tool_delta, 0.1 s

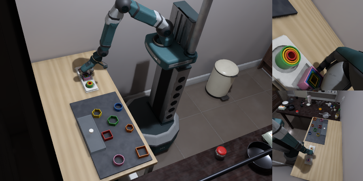R -179 1451 1436, -6 99 14, -90 1 -43, 26, tips 14 17 124, 15 72 125, 7 43 69. Base. Camera 2287, 9 73 67, 99 -12 0

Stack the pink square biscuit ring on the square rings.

R501501504499500501485t500505499i500495499m500500501 B500500500
